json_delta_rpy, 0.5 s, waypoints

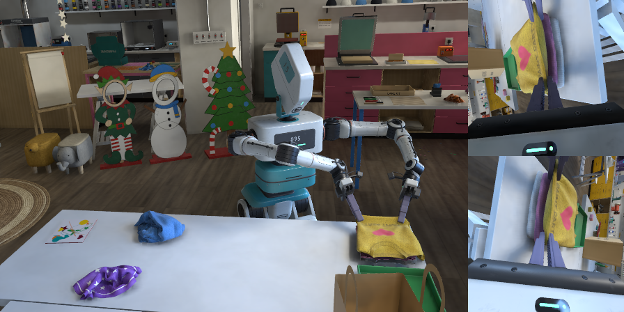R 483 130 824, 80 -2 -60, 56 -31 77, 8. L 560 271 824, 50 -61 -61, -56 31 -77, 8. Base. Camera 1823 -845 1725, -89 29 -35, 33 94 -4

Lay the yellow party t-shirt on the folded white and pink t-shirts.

{"right": {"position": {"x": -0.1, "y": -0.3, "z": 0.2}, "rotation": {"roll": 0.0, "pitch": 0.0, "yaw": -0.1}, "grip": 0.22}, "left": {"position": {"x": -0.5, "y": 0.3, "z": -0.9}, "rotation": {"roll": 0.1, "pitch": 0.1, "yaw": -0.1}, "grip": 0.22}, "base": {"forward": 0.1, "left": 0.0, "turn_left": 0.0}}
